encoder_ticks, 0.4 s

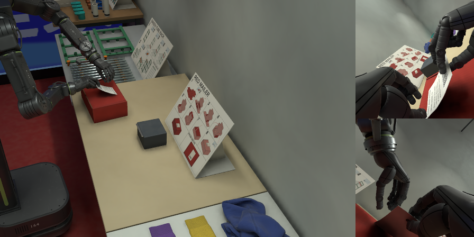R joints 7 37 -66 104 -79 -67 110, 447 -127 144, 83 -1 -56, 56 -1 83, 0, tips 12 36 103, 19 45 105, 5 46 104, -8 36 47, -18 35 43. L joints 64 21 -106 80 -44 0 113, 511 -84 137, 16 -41 -90, -36 82 -43, 16, tips 12 -25 104, 18 -54 105, 3 -53 105, -10 -54 102, -23 -56 91. Torso joints 872. Base. Camera 28 -1821 1241, 37 71 -60, 90 -44 4
2129,2470,1294,3234,1148,1290,3297,0,12,36,103,19,45,105,5,46,104,-8,36,47,-18,35,43,2781,2290,847,2956,1547,2047,3338,16,12,-25,104,18,-54,105,3,-53,105,-10,-54,102,-23,-56,91,872,0,0,2048

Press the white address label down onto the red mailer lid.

2121,2480,1319,3283,1341,1335,3174,0,11,44,100,18,39,103,5,42,102,-8,37,47,-18,35,43,2744,2181,838,2863,1560,2017,3326,16,12,-25,104,18,-54,105,3,-53,105,-10,-54,102,-23,-56,91,872,0,0,2048
